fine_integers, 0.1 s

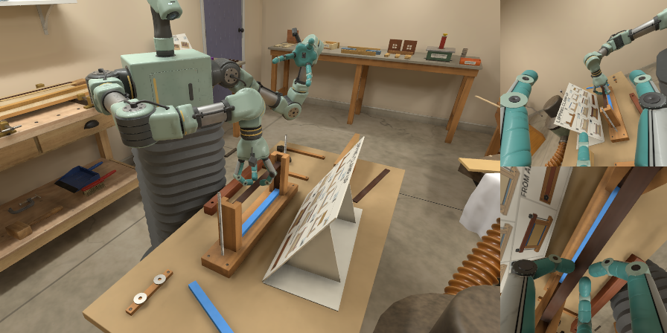R 483 94 149, 9 4 -100, -86 -49 -10, 20, tips 0 -23 133, 13 9 132, -12 9 131. L 265 395 428, 63 -78 -7, -78 -63 -1, 142, tips 0 82 147, 71 -41 147, -71 -41 147. Base. Camera 1142 -307 651, -75 43 -50, 50 87 0
48335,9447,14893,-26458,15361,-812,2017,0,-2287,13316,1268,943,13151,-1238,946,13136,26473,39458,42837,17547,-8540,16480,14210,0,8201,14657,7110,-4105,14652,-7109,-4105,14653,0,0,0

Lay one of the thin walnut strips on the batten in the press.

48292,9408,10450,-26443,15368,-804,547,0,-1919,13063,1196,739,13073,-1166,744,13058,26491,39453,42829,17555,-8548,16476,14210,0,8202,14656,7110,-4105,14652,-7110,-4105,14652,8,4,-4
